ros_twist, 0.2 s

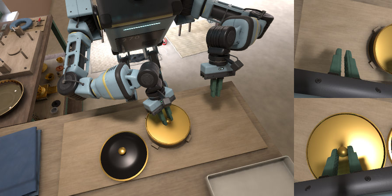R 591 -5 77, 43 21 -88, 44 -90 0, 21. L 561 197 137, 46 -6 -89, -12 -99 0, 8. Camera 874 -129 671, -56 10 -82, 25 97 -5

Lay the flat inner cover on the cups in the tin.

right_twist: {linear: {x: 0.001, y: 0.001, z: -0.026}, angular: {x: 0.00, y: 0.00, z: 0.00}}
right_gripper: {position: 0.011}
left_twist: {linear: {x: 0.000, y: 0.000, z: 0.000}, angular: {x: 0.00, y: 0.00, z: 0.00}}
left_gripper: {position: 0.009}
